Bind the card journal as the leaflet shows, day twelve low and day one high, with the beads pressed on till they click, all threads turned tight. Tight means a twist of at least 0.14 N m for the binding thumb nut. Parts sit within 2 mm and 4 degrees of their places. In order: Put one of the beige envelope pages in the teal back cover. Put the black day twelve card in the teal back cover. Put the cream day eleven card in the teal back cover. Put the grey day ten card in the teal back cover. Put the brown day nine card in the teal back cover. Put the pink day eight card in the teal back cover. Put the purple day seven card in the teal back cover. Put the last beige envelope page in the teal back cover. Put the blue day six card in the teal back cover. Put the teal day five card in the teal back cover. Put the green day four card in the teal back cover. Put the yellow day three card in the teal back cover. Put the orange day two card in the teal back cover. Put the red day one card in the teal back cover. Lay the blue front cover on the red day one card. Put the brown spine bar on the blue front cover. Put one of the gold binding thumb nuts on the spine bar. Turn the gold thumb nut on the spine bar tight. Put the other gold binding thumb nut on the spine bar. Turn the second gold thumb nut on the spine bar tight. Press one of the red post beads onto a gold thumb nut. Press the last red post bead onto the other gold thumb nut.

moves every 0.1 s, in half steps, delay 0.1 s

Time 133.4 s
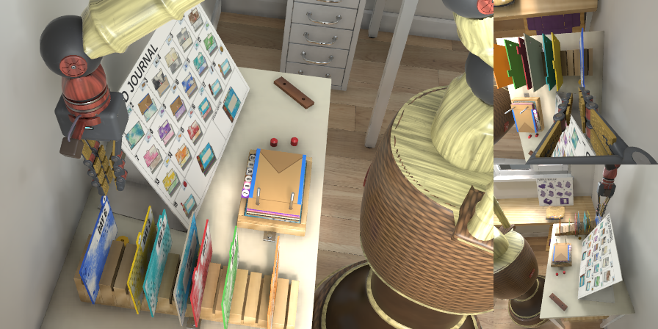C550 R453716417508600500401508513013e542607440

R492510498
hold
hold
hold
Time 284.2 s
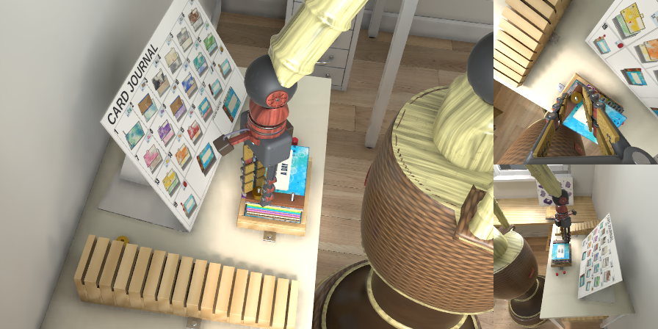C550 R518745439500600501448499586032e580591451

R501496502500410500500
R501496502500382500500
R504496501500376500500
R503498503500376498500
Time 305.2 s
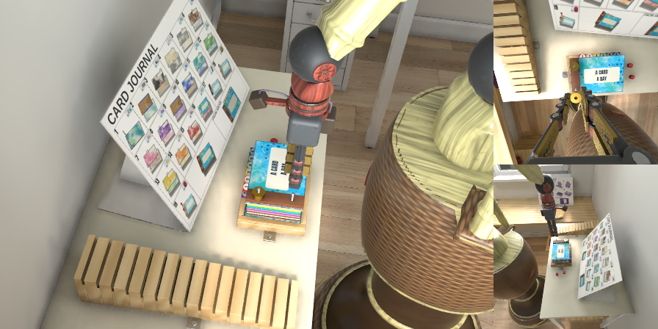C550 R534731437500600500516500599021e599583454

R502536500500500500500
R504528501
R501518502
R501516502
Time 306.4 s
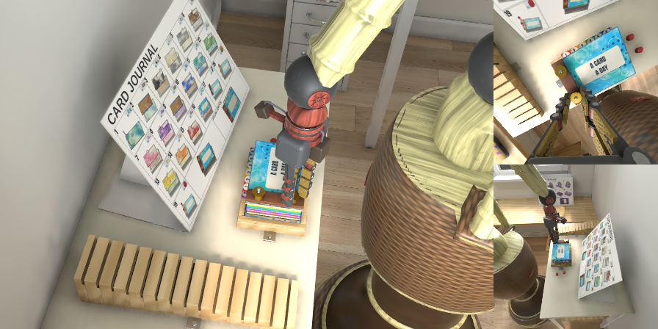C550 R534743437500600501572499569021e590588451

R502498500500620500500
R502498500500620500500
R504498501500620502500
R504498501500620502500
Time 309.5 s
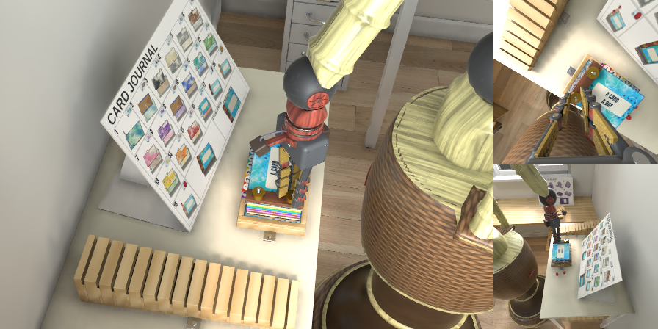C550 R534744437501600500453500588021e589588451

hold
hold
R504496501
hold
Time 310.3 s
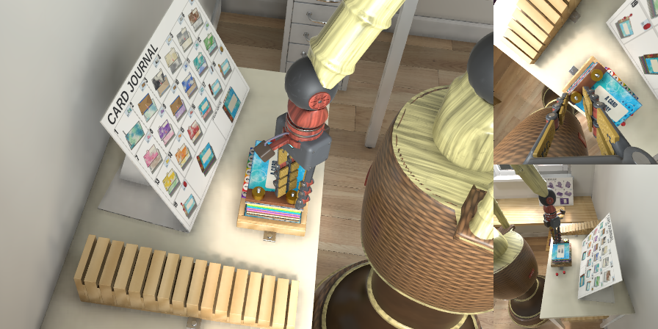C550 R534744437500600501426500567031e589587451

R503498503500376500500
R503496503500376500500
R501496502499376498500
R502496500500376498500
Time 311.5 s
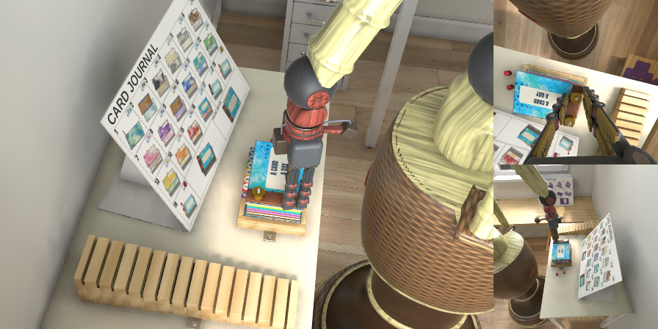C550 R534744438501600501536500407031e589587451

R502496500500376500500
R502496500500376500500
R502498500500376500500
R502498500500376500500
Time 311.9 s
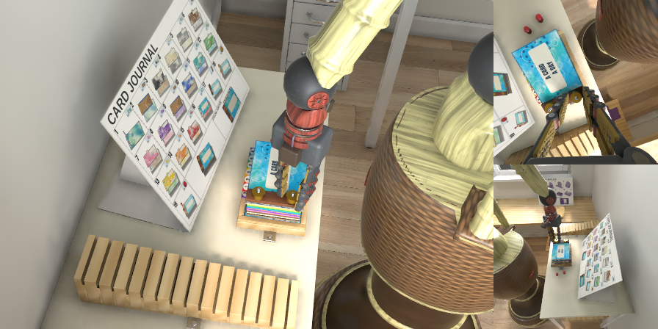C550 R534744437500600501595500470031e588587451

R502498500500376500500
R502496499498378500500
R504496499498386500468
R504496501500426500500
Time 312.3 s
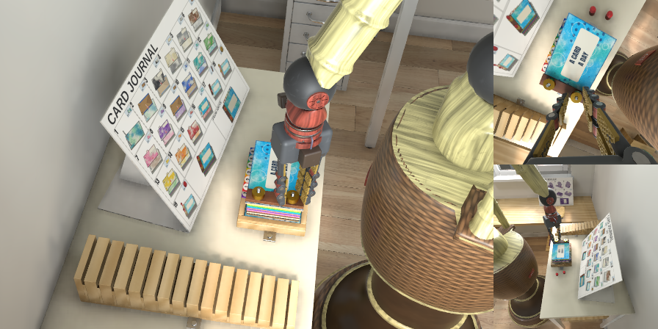C550 R534744437501600500584500554031e588587451

hold
R502498500500496500500
hold
hold
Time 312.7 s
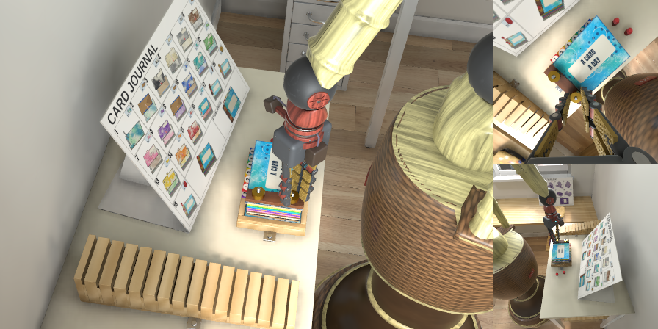C550 R534744437501600500577499564022e588587451

hold
hold
R502498500500508500500
R502498500500548500500
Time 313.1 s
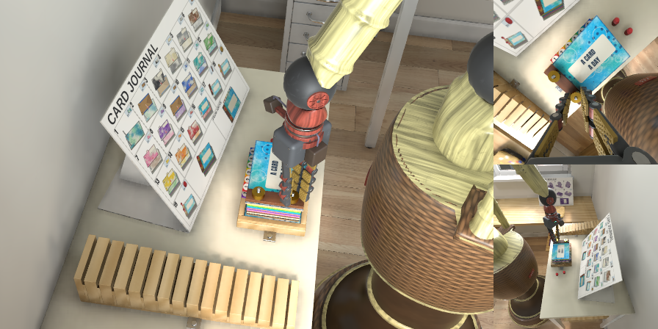C550 R534744437501600500578499562022e588587451

R502498500500594502500
R501498502501618502500
R501498502500622500500
R501498502500622500500
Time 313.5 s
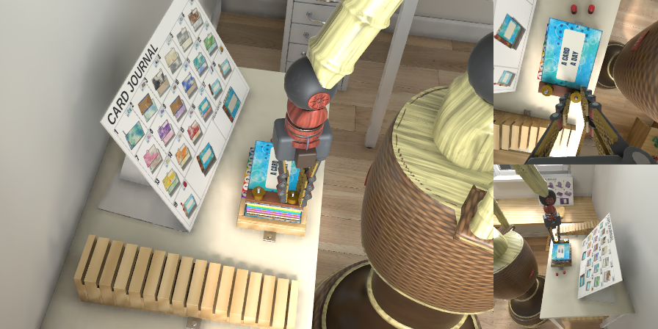C550 R534744437500600500600500491021e588587451

R501498502500622500500
R504498501500622500500
R504498501500622502500
R504498501501622502500
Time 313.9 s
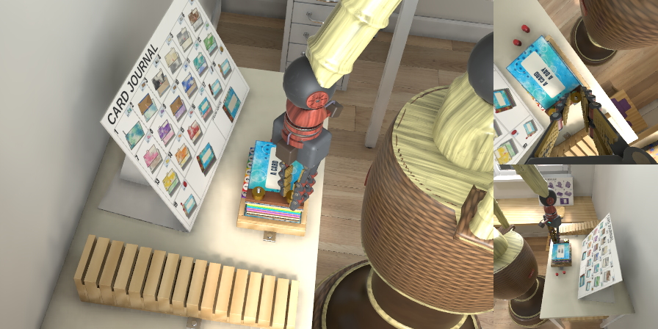C550 R534744437500600500557500418021e588587451

R504498501500622500500
R504498501500622500500
R504498501500622500500
R504498501500622500500
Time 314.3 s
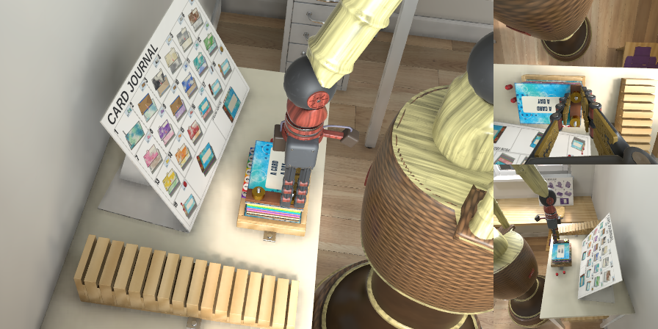C550 R534744438500600500472500404021e588587451

R504498499500622500500
R504498499502622500500
R504498499500622502500
R504498499500622502500
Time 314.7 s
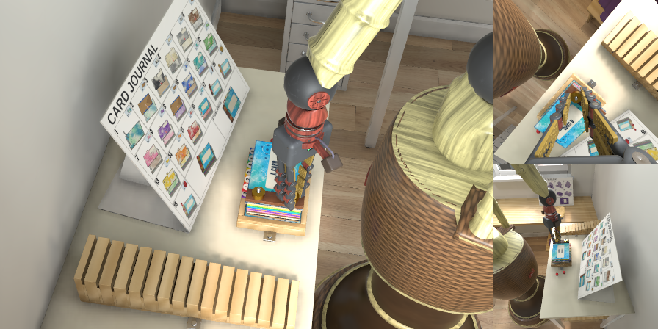C550 R534744437500600501408500460021e589587451

R502498499500622500500
R502498499500622500500
R502498499500622500500
R502498499500622502500
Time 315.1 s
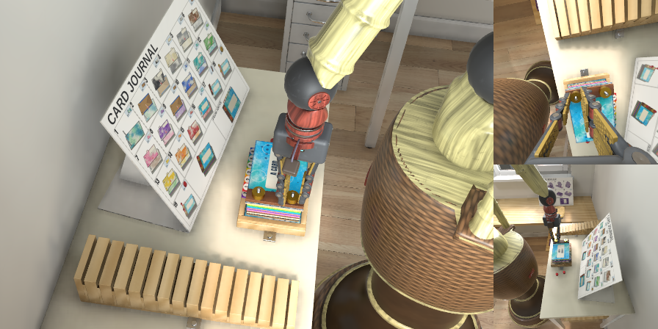C550 R534744437501600500411500546021e588587451

R502498499500614502500
R502498499500574500500
hold
R502498500500504500500
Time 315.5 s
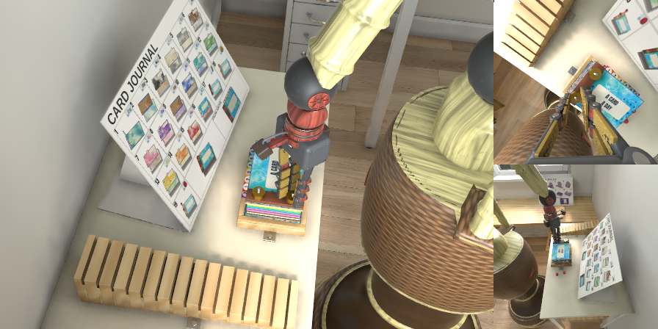C550 R534744437501600501448500585021e588587451

hold
R502498500500500500510
hold
hold
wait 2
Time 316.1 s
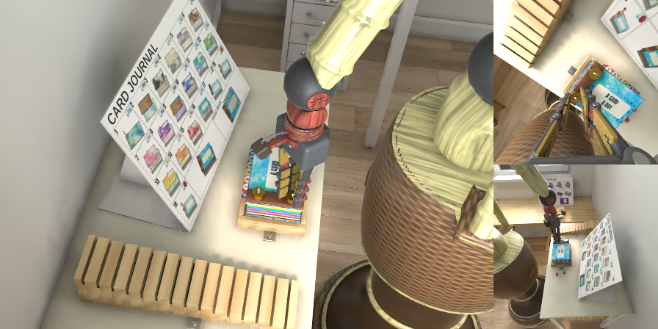C550 R534744437501600501448500586024e588587451

hold
R504496501500492502500
R504496501500450502500
R504496501500406500500
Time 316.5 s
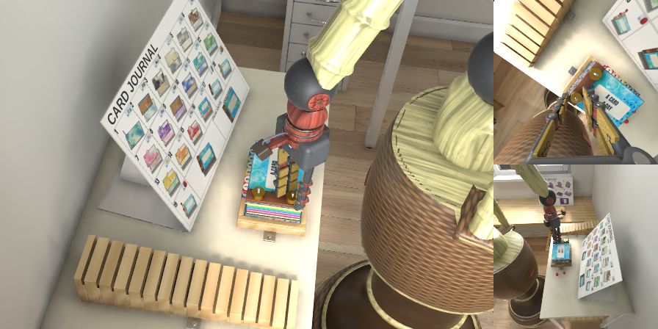C550 R534744437500600500437500577032e589587451

R502496500500382500500
R501496502500378500500
R501498502500378498500
R501498502500378498500
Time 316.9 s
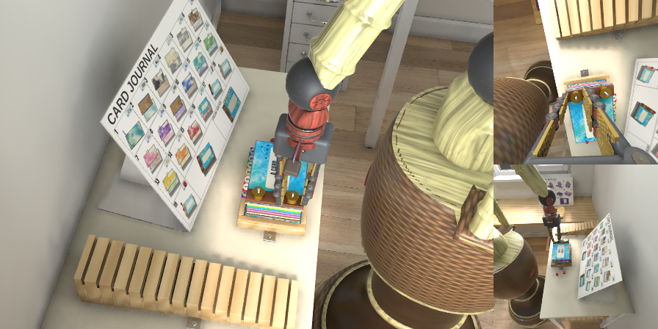C550 R534744437500600501400500502032e588587451

R501498502498378500500
R503496503498378500500
R503496503500378500500
R502496500500378500500
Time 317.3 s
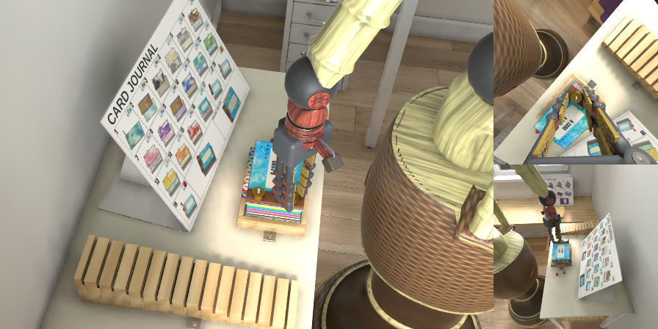C550 R534744438500600500435500424032e588587451

R500498500500378500500
R500498500500378500500
R502498500500378500500
R502496500500378500500
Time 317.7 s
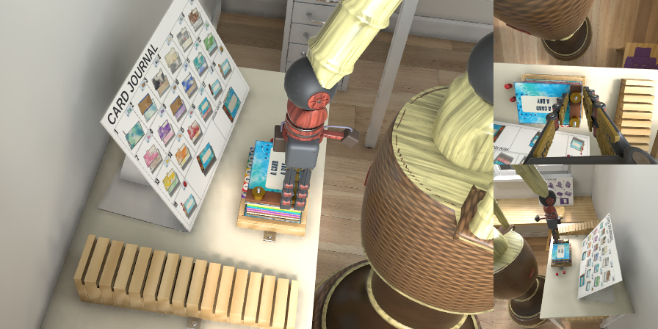C550 R534744437500600500517500402032e588587451

R502496500500378500500
R502496500500378500500
R502498500500378500500
R502498500500376500500
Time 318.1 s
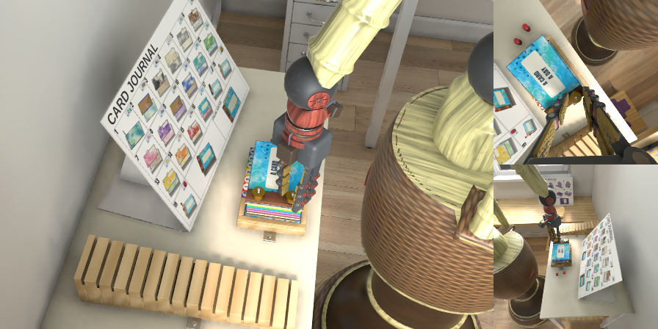C550 R534744437500600500587500451032e588587451

R502498500500376500500
R502496500500378500500
R502496500500378500500
R502496499500386500468
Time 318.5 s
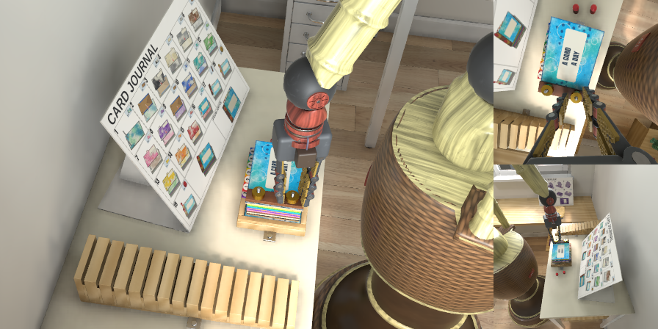C550 R534744437500600500593500537032e587587451

R502496499500428500500
R502496500500472500500
hold
hold
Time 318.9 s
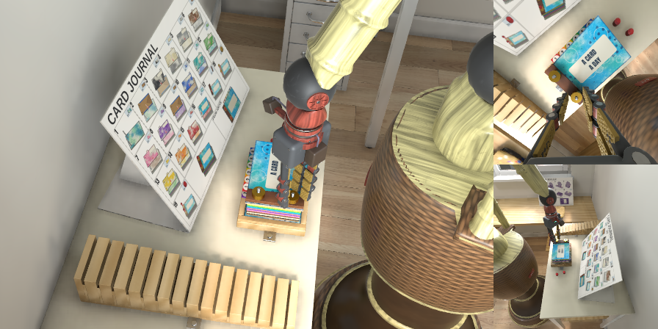C550 R534744437501600500576499565030e587587451

R504498501
hold
hold
R502498500500508500500
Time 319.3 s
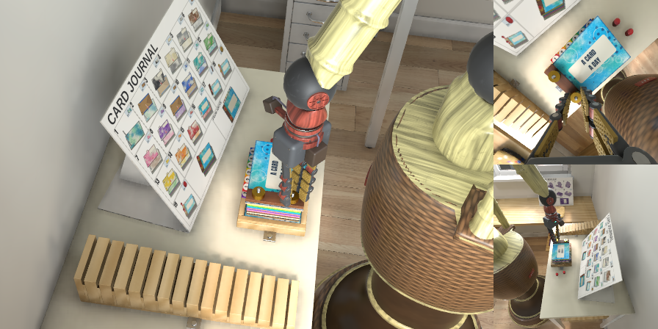C550 R534744437501600500576499565022e587587451

R502498500500548500500
R502498500500594502500
R502498500500618502500
R502498500500622500500
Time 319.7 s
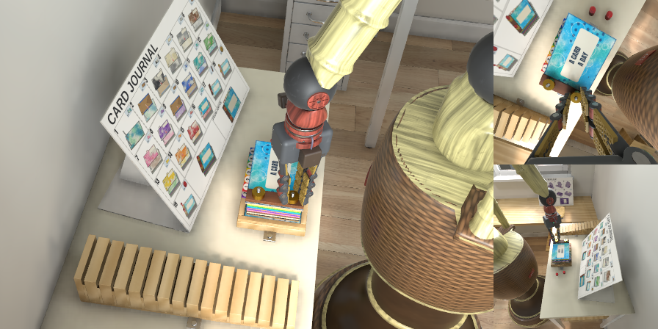C550 R534744437500600500599500514021e588587451

R502498500500622500500
R502498500500622502500
R504498501500622502500
R504498501500622500500
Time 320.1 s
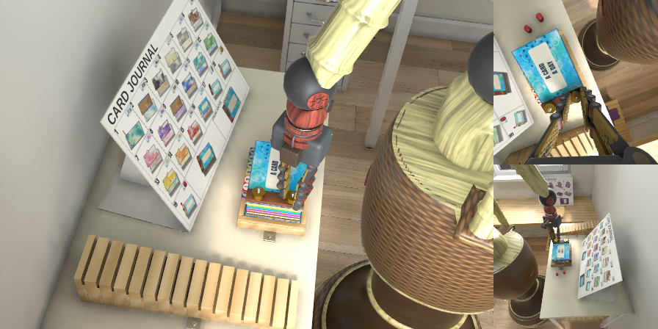C550 R534744437500600500574500433021e588587451

R504498501500622500500
R504498501500622500500
R504498501500622502500
R504498501501622502500
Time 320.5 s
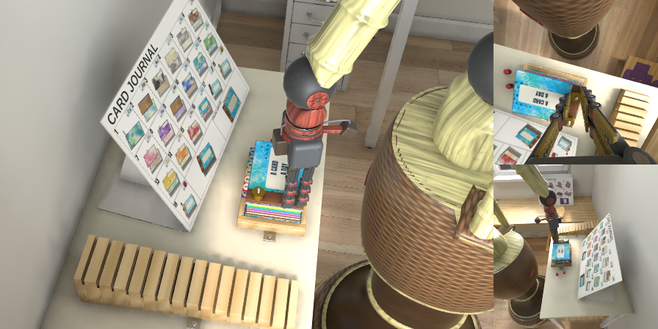C550 R534744438500600500495500400021e588587451

R504498501502622500500
R504498501500622500500
R504498499500622500500
R504498499500622500500
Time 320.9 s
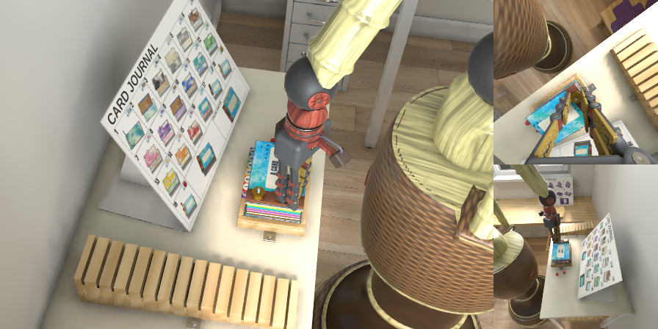C550 R534744437500600501420501440021e588587451

R502498499500622500500
R502498499500622502500
R502498499500622502500
R502498499500622500500
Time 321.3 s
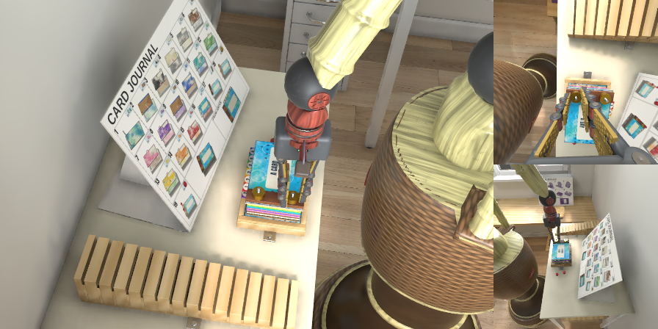C550 R534744437500600500403500524021e588587451

R502498499500622500500
R502498499500614502500
R502498500500574502500
R502498500500530500500
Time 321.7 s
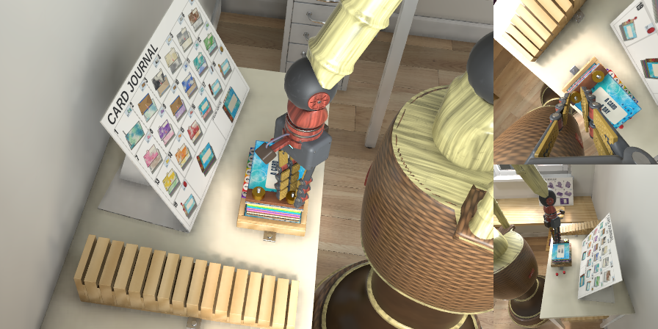C550 R534744437500600500445500584021e588587451

hold
hold
R502498500500500500510
hold
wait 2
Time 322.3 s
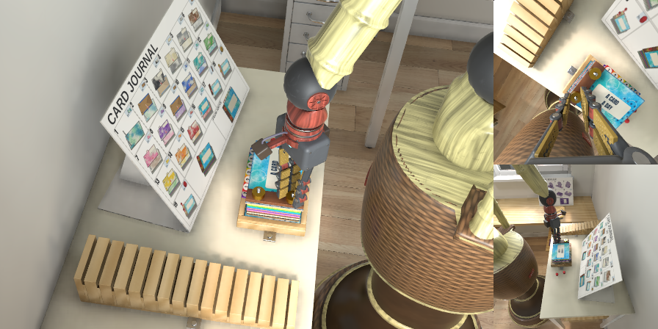C550 R534744437501600500447500585022e587587451

hold
hold
R504496501500490502500
R504496501500450500500
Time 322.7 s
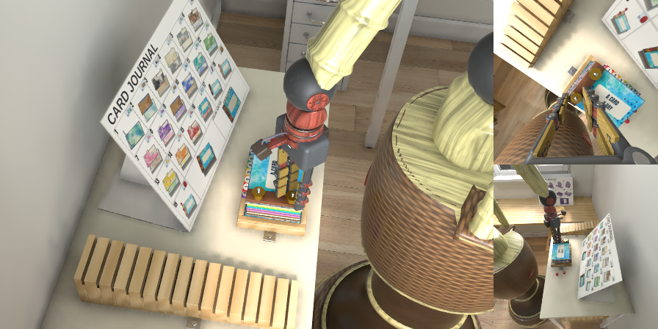C550 R534744437501600500447500585032e588587451

R504496501500406500500
R502496500500384500500
R501498502500380500500
R503498503500378500500
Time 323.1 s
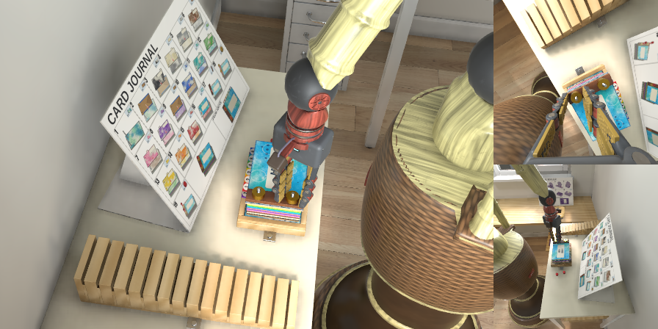C550 R534744437500600501406500534032e588587451

R503498503500378500500
R501496502500378500500
R501496502500378498500
R501496502500378498500
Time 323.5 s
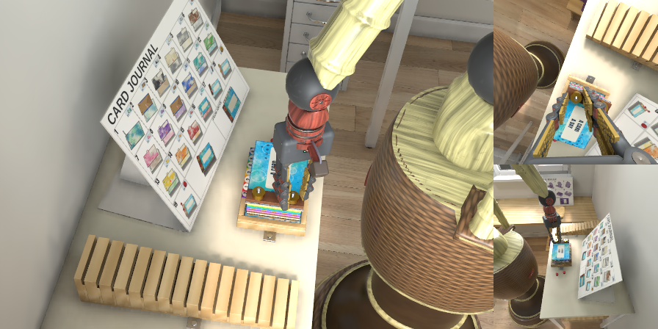C550 R534744437500600501414500449032e588586451

R502496500498378500500
R502498500498378500500
R502498500500378500500
R502496500500378500500
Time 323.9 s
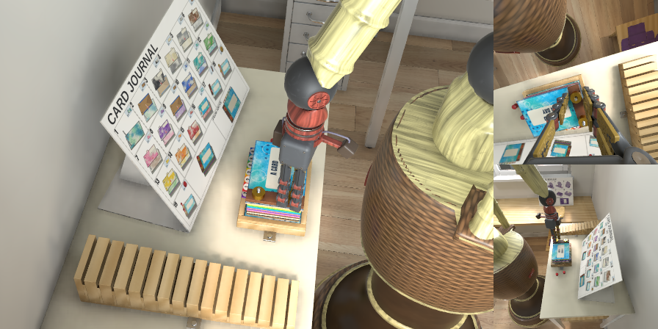C550 R534744438500600500485500401032e587586451

R502496500500378500500
R501496502500378500500
R502498500500378500500
R500498500500380500500
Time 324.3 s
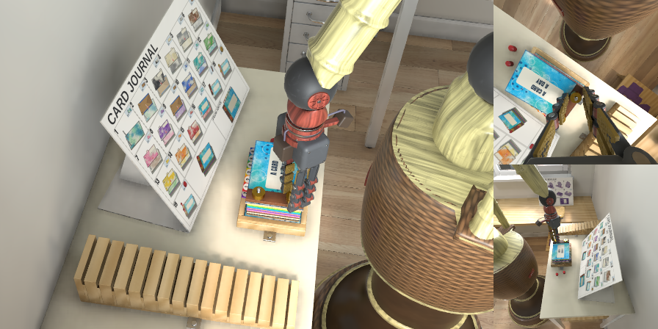C550 R534744438500600500567500426032e587586451

R500498500500380500500
R502496500500378500500
R504496499500378500500
R504496499500378500500
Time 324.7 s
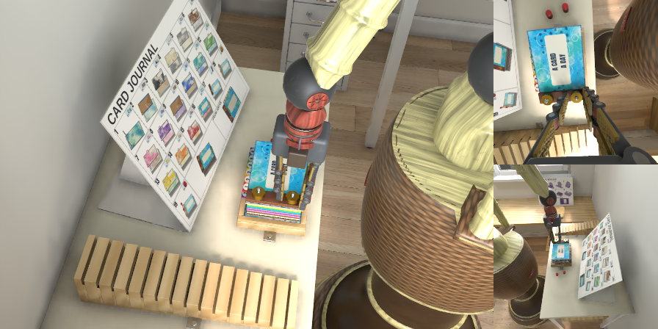C550 R534744437500600500600500504032e587586451

R502498500500386500468
R502498500500426500500
hold
R504496501500496500500
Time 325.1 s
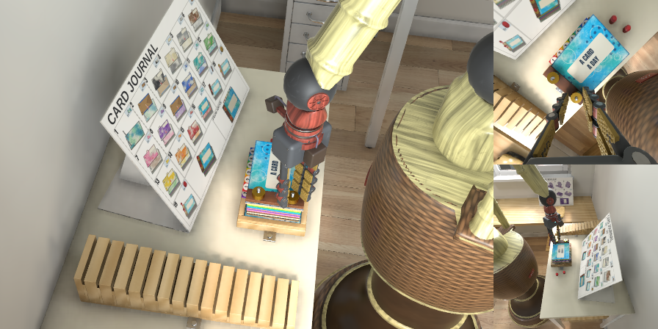C550 R534744437500600501577499564031e587586450

hold
hold
hold
hold
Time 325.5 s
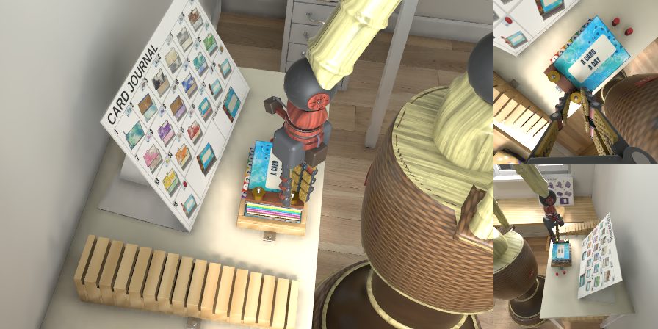C550 R534744437500600501577499564022e587586450

R502498500500508500500
R502498500500548500500
R502498500500594500500
R501498502500618502500
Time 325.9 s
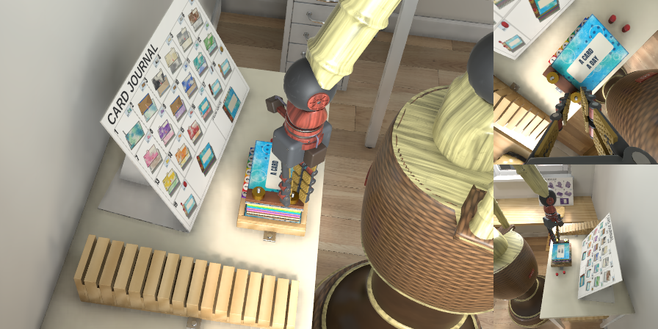C550 R534744437501600501589499545021e587586450

R501498502500622502500
R501498502500622500500
R501498502500622500500
R503498503500622500500e502504500
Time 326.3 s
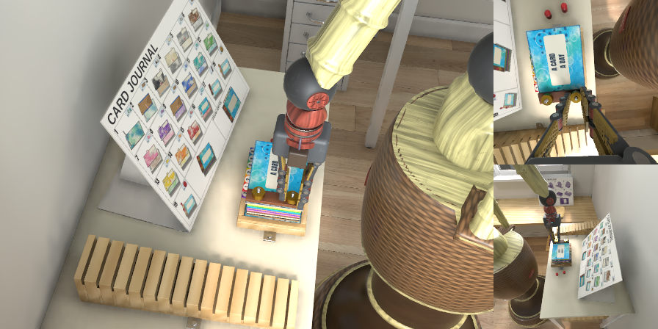C550 R534744437501600500592499460021e587586451

R504498501502622500500
R504498501502622500500
R504498501500622502500
R504498501500622502500
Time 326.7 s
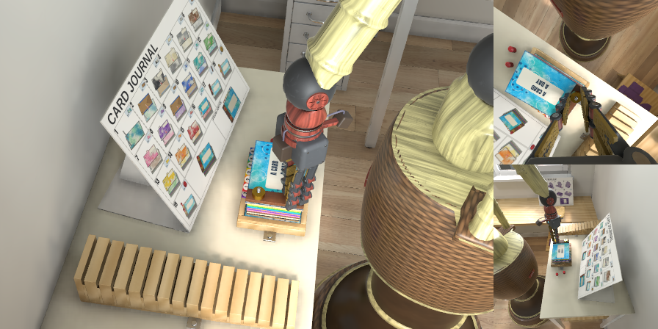C550 R534744437501600500527500404021e588587451

R504498501500622500500
R504498501500622500500
R504498501502622500500
R504498499502622500500
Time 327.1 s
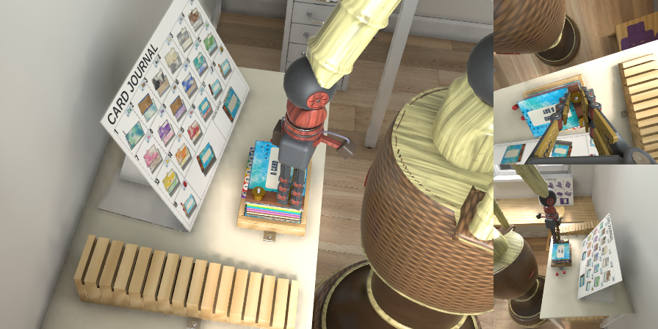C550 R534744438500600500443500418021e588587451

R504498499500622500500
R504498499500622502500
R502498499500622502500
R502498499500622500500
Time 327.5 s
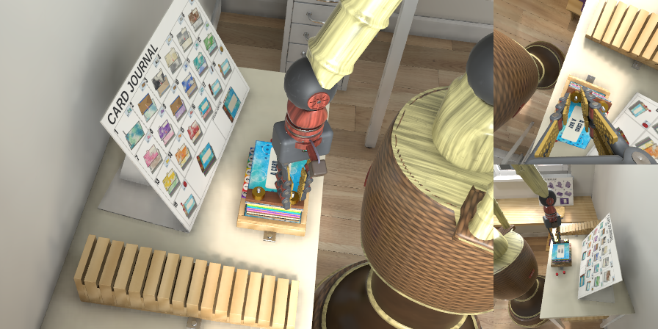C550 R534744437500600501400500492021e588587451

R502498499500622500500
R502498499500622502500
R502498499500614502500
R502498499500574500500
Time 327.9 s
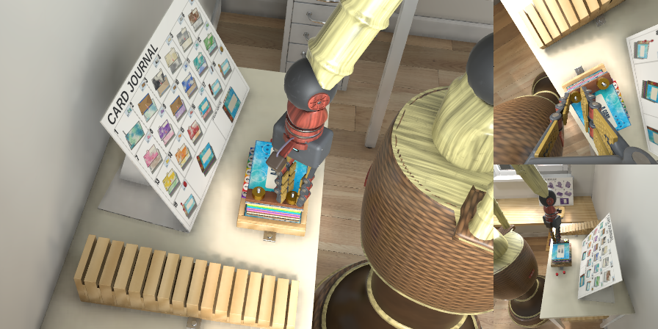C550 R534744437500600500430500572021e588587451

R502498499500530500500
hold
hold
R502498500500498500510
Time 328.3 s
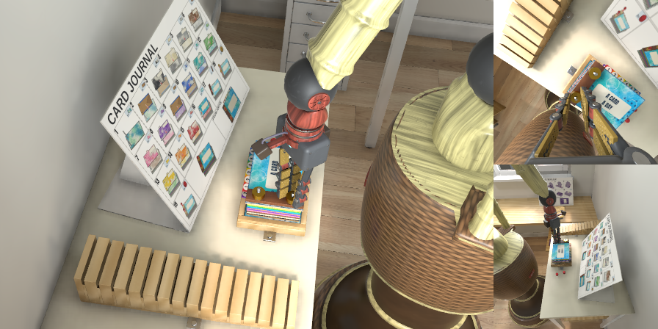C550 R534744437501600500448500586021e588587451

hold
hold
hold
R502496500
hold
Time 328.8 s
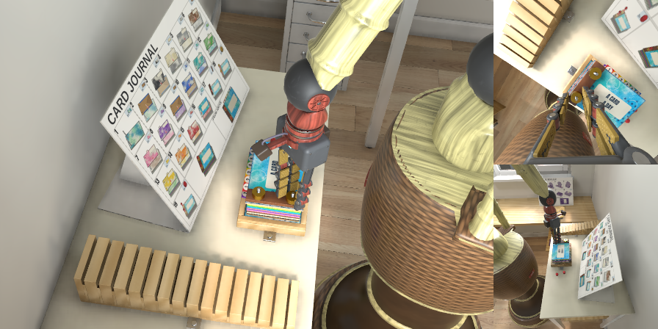C550 R534745437501600501448500585031e588587451

R502496500500492502500
R502496500500454500500
R504496501500412500500
R501498502500390500500
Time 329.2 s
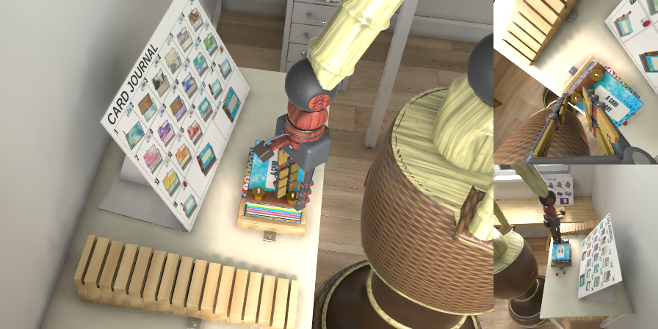C550 R534744437501600501431500572031e588587451

R503498503500386500500
R503496503500386500500
R502496500498386500500
R501498502499386498500
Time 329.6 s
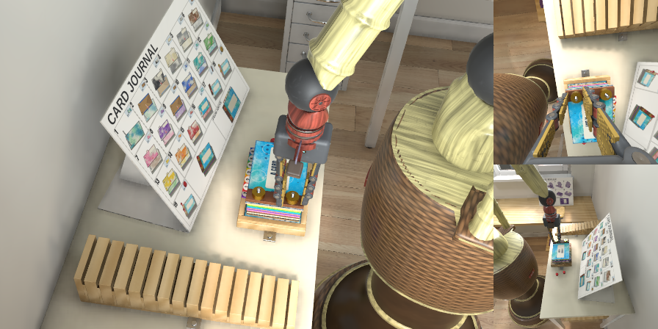C550 R534744437500600501400500498031e588587451

R501498502500386498500
R501496502500386500500
R504496501500384500500
R504498501500384500500
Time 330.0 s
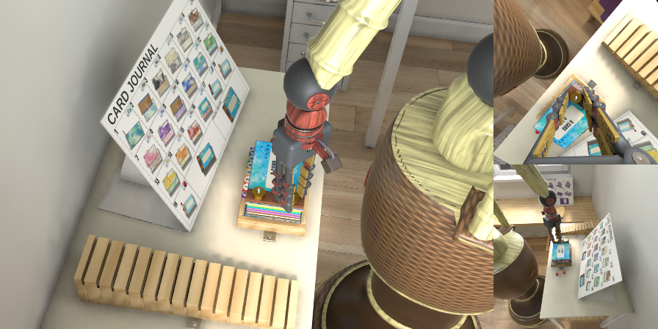C550 R534744438501600500434501425031e588587451

R502498500500386500500
R500498502500386500500
R501496502500386500500
R502496500500386500500
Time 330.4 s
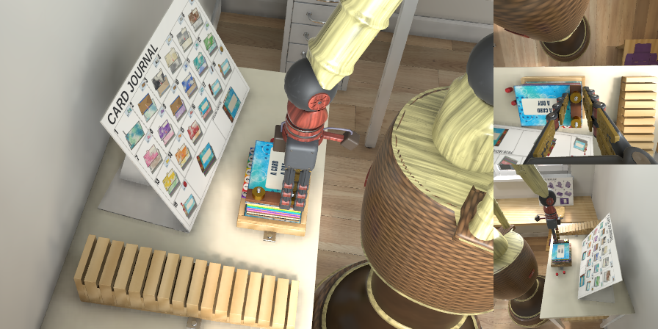C550 R534745438500600501511501401031e587587451

R502496500500386500500
R502498500500386498500
R502498500500386498500
R502498499500386500500
